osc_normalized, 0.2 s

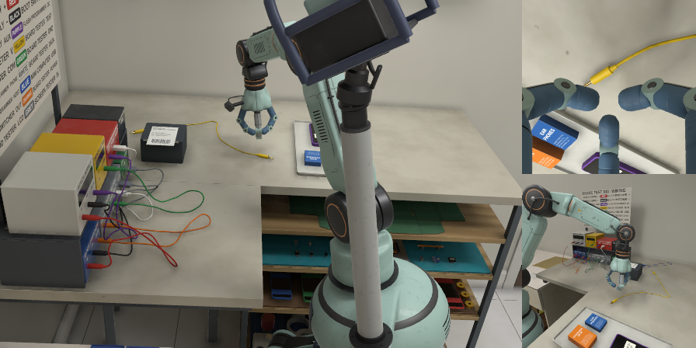R 316 -343 920, -13 1 -99, 36 -93 -6, 19, tips 0 -18 133, 15 9 133, -15 9 132. Base. Camera -117 1117 1683, 24 -83 -51, -95 -31 6

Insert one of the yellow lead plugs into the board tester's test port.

[0.025, -0.002, -0.010, 0.084, 0.148, 0.411, 0.73, 0.000, 0.000, 0.000, 0.000, 0.000, 0.000, 0.000, 0.000, 0.000, 0.000, 0.000, 0.000]
